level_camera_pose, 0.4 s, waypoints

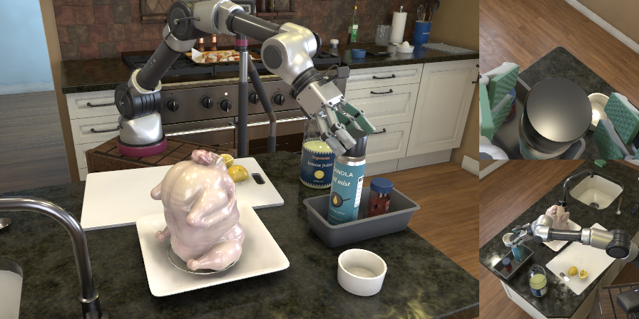R 248 339 830, 60 64 -48, -62 0 -78, 86. Camera 579, 1 43 91, 100 -1 0
R562585457560564452438500422086

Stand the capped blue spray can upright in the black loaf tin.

R560583459560564452438500422086
